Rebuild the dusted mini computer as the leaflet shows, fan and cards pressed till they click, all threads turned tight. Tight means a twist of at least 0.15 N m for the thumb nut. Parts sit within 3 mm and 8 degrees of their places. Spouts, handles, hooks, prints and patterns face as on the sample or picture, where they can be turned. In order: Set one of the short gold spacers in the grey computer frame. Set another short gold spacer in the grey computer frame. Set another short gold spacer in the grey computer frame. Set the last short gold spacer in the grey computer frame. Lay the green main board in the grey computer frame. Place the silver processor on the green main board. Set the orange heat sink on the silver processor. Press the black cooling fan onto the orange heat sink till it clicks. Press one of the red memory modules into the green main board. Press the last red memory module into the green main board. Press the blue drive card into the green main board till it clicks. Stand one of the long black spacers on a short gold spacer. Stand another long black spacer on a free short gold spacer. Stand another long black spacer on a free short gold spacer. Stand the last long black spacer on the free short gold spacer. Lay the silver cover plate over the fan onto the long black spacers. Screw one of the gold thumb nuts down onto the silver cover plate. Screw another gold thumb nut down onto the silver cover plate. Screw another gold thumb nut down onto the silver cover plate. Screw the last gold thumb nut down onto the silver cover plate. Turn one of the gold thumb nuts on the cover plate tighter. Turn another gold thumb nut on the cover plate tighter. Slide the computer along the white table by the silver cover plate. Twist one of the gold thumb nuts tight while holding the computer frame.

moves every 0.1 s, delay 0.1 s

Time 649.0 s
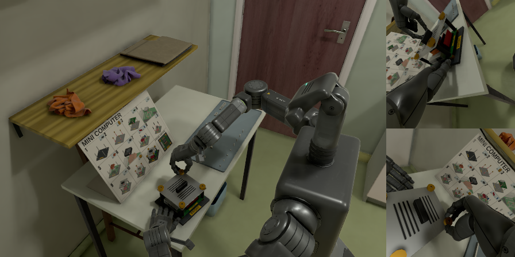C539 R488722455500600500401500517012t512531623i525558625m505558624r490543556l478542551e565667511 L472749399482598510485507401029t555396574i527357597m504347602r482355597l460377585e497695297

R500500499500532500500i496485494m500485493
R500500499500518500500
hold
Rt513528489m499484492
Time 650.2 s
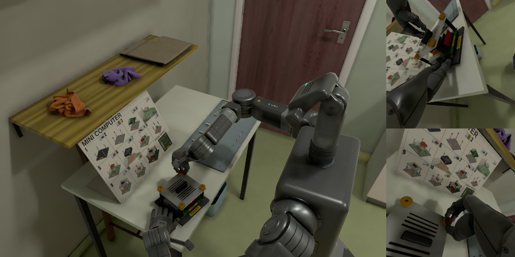C539 R488722455500600501435499576011t510531623i525559625m506557624r490543556l478542551e552670500 L472749398482598510485507401029t555396574i526357598m504347602r482355597l460377585e497695297

Rt514529488i495481492m496485492 Li503510509
Rt508517495i497489496m498492496
R498499497499499500500t501501500i501498500m501499500 Li503509508m503511511
R498499497499498500500t500499500i500501500m501501500 Li503507506
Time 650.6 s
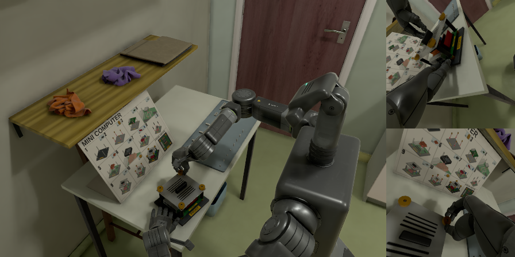C539 R488722456500600501435499576013t513531624i525560626m508557624r490543556l478542551e552670500 L472749398482598510485508401028t555396574i526358599m504348603r482355597l460377585e497694297

R499500497499497500500t501499500i500501500m501501500 Li503506505m503510510
R499500497499492500500t501498499i500502499m501501499 Li503505505
R500500498500482500500t501498500i500502499m501502499 Li503506506
R500500498500471500500t501494500i500507499m500509499r500498502l500499502 Lm503511510
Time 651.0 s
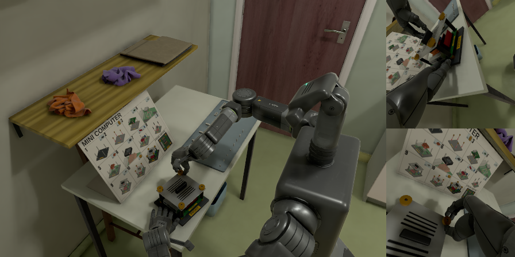C539 R488722455500600500431500573018t513529624i526563626m509560625r490543556l478542551e553670501 L472749398482598510485508401029t555396574i527358598m504347603r482355597l460377585e497695297

R500500499499461500500t502496501i499506500m500509499r500498506l500499503e526493522 Li503506506
R500500501499457500500t502498501i498504501m497508500r500500505l501497504
R501500502500454500500m497502501r500500503l501499505
R501500501500454500500m497499501r500500502
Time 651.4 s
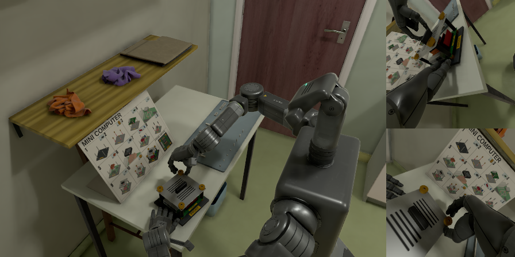C539 R488722455500600500404500529030t514524624i525569625m509570624r490541561l478540554e562668509 L472749398482598510485507401030t555396574i527357597m504347602r482355597l460377585e497695297

R500500501499455500500t500501500r500500502l500500503e519491512
R500500501499457500500r500500502e512485508
R500499502499461500500r500500502l500500502
R499499502499463500500r500500502
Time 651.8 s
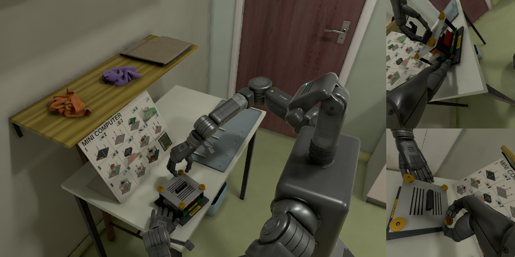C539 R488722455500600501410501457029t515525624i524569626m506569625r490541564l478539559e570663514 L472749398482598510485507401030t555396574i527356596m504346601r482355597l460377585e497695297

R499499501499467500500
R499500500499470500500r500499501 Lm502512512
R500500500499480501500r500499501
hold
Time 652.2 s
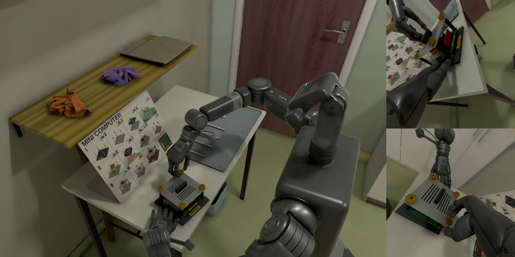C539 R488722455500600500438500422029t515525624i524569626m506569625r490540565l478539560e568667513 L472749398482598510485507401030t555396574i527356596m504346601r482355597l460377585e497695297

Li503507508
Lm502513513
hold
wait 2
R500500502501500500500 Li503507507
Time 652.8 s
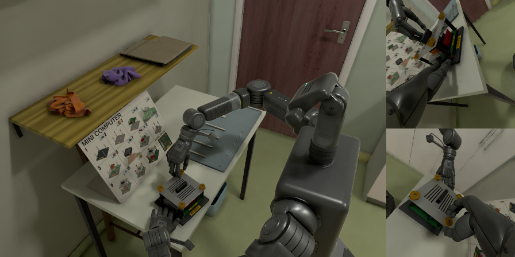C539 R488722455500600499440499420029t515525624i524569626m506569625r490540566l478539560e568667513 L472749398482598509485507401030t555396574i527356596m504346601r482355597l460377585e497695297

Li503508508m502513514
R500500501 Li503507508m502514514
Li503508508m502513513
Lm502514513
Rt500504500i500494499m500496500 Li503506507m503512512
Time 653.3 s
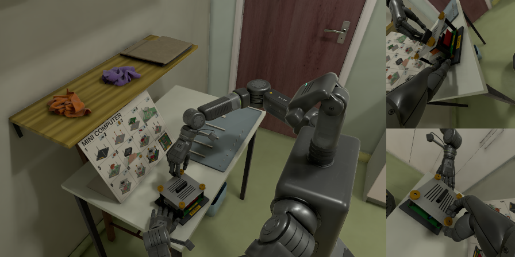C539 R488722455500600500440500420029t515525624i524569626m506569625r490540566l478539560e568667513 L472749398482598510485507401030t555396574i527356596m504346602r482355597l460377585e497695297

R500500501t500505500i500493499m500495500 Li503508508
R500501501t500505500i500494500m500495500 Lm502513513
Rt500499500i500496500m500495500 Li502509509m502513513
R500500501500501500500t500499500i500496500m500495500 Li502508508
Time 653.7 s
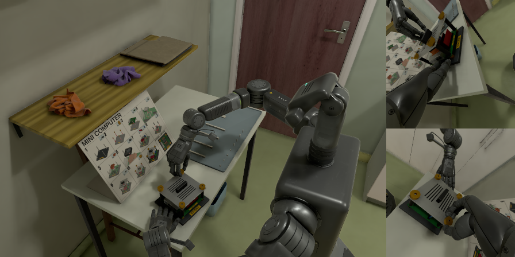C539 R488722455500600500440500420020t515529625i524563625m506564625r490540566l478539560e568667513 L472749398482598509485507401030t555396574i527356596m504346601r482355597l460377585e497695297

R500500501500502499500i500499500m500495500 Li502509509
R500500501500505499500t501511497i499495498m500496498r500500499l501500499
R500500501500513500500t502524492i498489496m499491495r500500497l501500497
R500500501500521500500t504534486i497484494m499486492e506488504
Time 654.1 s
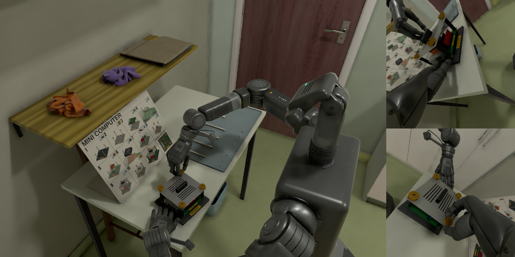C539 R488722455501600500435501424017t515529624i524560625m506561625r490540565l479539559e568667513 L472749398482598509485507401030t555396574i527356596m504346601r482355597l460377585e497695297

R500499501500529500500t504530488i497486495r500500497l501500497
R499499501500532500500t504523492i498490496m500488494r500500497l501500498 Lm502514512
R498499501500529501500t505524491i498489496m499485493r500500497l500500498
R498499502500523501500t508528489i498489495m499483492r500500497l500500498 Li502510509m503515513
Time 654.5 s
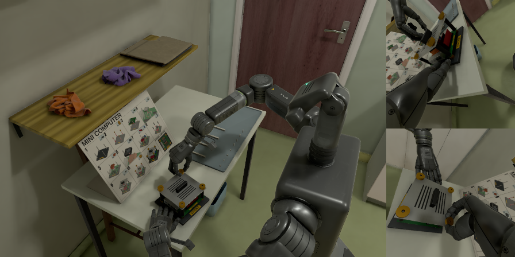C539 R488723455500600500410501456014t511532623i524558624m507563625r490540561l479539556e570662514 L472749399482598509485507401030t555396574i527356596m504346601r482355597l460377585e497695297

R499499502500512500500t510530487i497489495m498481491r500500497l500500498 Lm503516514
R499499501500504500500l500501498 Li502510510
Rt512529487i497488495r500501498l500501498 Li503509509
Rt512528488l500501498 Li503509509m503516514
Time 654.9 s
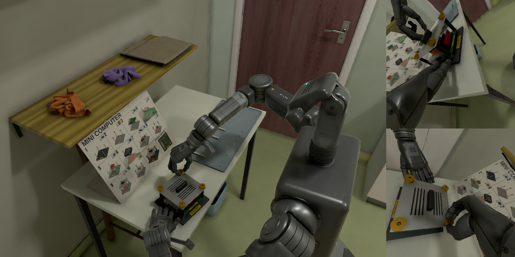C539 R488723455500600500405500470012t509533623i524557624m504562625r491540558l479540553e570662514 L472749399482598509485507401029t555396574i527357597m504347602r482355597l460377585e497695298

R499499501500506499500 Li502510510
R499499501500523499500t513528488r499501499l500501499e493511496 Lm503516514
R499499501500534500500
R499498502500524501500 Lm503515514
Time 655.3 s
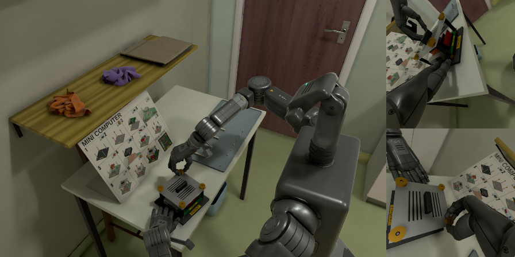C539 R488723455500600500400500497011t509534623i525557624m504563625r490541557l478541551e568665512 L472749399482598510485507401029t555396574i527357597m504347602r482355597l460377585e497695297

Rt515528488i496488495r500502499 Li502509510
Lm503516515
Rt517529488 Lm503516515
R499499502500506500500t517530487i496487495 Li502511510m503515515
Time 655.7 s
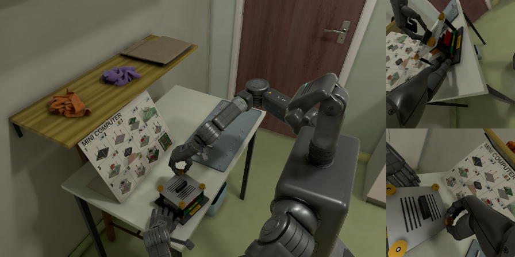C539 R488722455499600500400499504011t509533623i525557624m504563625r490543556l478542551e567666512 L472749399482598510485507401030t555396574i527356597m504347602r482355597l460377585e497695297

R499499502500521499500 Li502511511
R499498502500529499500 Li502511510
R499499502500520500500t517530486i495486493m501481490 Li503509509m503514514
R500499502500508500500 Li503509509m503514513
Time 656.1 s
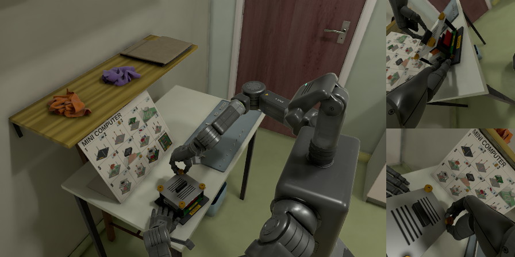C539 R488722455500600500405500530011t509533623i525556625m504563625r490543556l478542551e563667509 L472749399482598510485507401030t555396574i527357597m504346602r482355597l460377585e497695297

Lm503515514
Lm503516515
Rt513521492i498490496m502487494 Lm503515514
Rt503505499i500498499m501497499
Rt500499500i500501500m500501500
Rt500499500i500502500m499501500 Lm503514513
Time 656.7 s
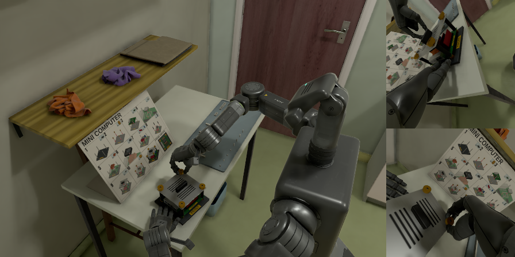C539 R488722455500600500406500533014t508532623i524558624m504563625r490543556l478542551e562668508 L472749399482598509485507401030t555396574i527356596m504346601r482355597l460377585e497695298

Rt501499500i499502500m499502500
Rt501499500i499502500m499502500 Lm503515514
Rt503495500i499505500m501505500r500499502l500499501 Li502510509
Rt505495501i500506500m502503500r500497503l500499504
